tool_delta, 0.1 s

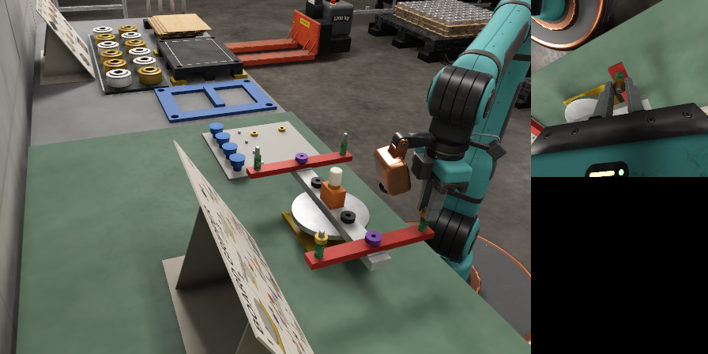R 320 496 677, 0 100 0, 17 0 -99, 20. Base. Camera 632, 2 54 84, 100 -4 0

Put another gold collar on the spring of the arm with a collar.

R500500500500500500495 B500500500
